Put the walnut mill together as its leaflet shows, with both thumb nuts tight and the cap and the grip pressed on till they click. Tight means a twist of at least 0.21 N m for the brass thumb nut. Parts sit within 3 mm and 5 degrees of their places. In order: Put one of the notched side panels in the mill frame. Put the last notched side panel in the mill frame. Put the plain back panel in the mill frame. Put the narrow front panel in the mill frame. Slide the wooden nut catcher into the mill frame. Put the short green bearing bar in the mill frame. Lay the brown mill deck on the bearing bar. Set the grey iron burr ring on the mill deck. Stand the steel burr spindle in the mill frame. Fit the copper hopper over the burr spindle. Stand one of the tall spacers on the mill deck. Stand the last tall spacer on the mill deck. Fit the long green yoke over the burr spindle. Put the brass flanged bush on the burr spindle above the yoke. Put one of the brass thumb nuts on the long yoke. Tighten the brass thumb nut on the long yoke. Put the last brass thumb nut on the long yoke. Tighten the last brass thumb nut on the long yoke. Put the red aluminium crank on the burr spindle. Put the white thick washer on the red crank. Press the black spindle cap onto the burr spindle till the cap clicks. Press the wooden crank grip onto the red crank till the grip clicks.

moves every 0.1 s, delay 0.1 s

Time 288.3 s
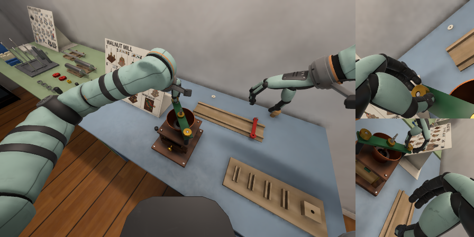C553 R563562309500600500423500564038t512514604i518564605m504564605e633543251 L499581336500600499474499404025t522474603i518437605m503436605e422560301 E500543

Li500504500
Lt494503500i500504500m500506500
Li500504500m500505500
Li500504500m500506500
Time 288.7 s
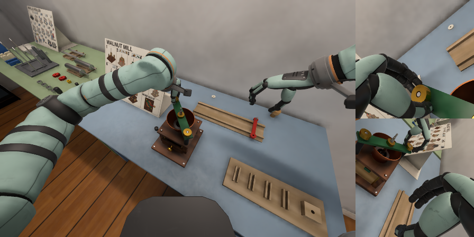C553 R563562309500600500423500564038t512514604i518564605m504564605e633543250 L499581336500600499474499403025t513480605i518442605m504444606e422560301 E500543

Li500504500m500506500
Lt500497500i500501500m500501499
Lt500492499i500503499m500502498
Lt501487497i500506498m500503497
L499498498500507500500t501486496i500509497m500505497
L499498498500520500500t501491497i500507498m500505498
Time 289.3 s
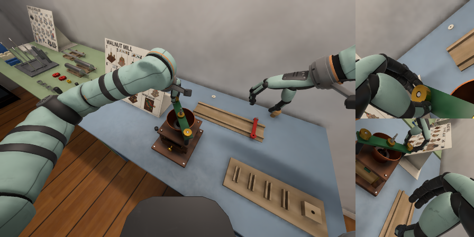C553 R563562309500600500423500564038t512514604i518564605m504564605e633543250 L499581336500600499474499403021t513478604i518444605m504446605e422560301 E500543

L499498499500533499500t501491498i499508498m500506499
L500498499500541499500e493522491
L499498498500545500500t501488498i499509498
L499499498500546500500t500486496
